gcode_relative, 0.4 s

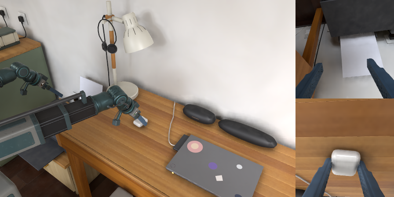R 696 -370 16, 51 -7 -86, 13 99 0, 45. L 609 138 25, 57 -3 -82, 5 100 0, 80. Camera 18 -905 773, 65 48 -59, 58 -81 -1

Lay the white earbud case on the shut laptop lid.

T1 G91 G1 X0.0 Y-0.7 Z11.7 A0.0 B0.0 C0.0 S35.3
T2 G91 G1 X-0.4 Y0.0 Z12.0 A0.0 B0.2 C0.0 S80.0
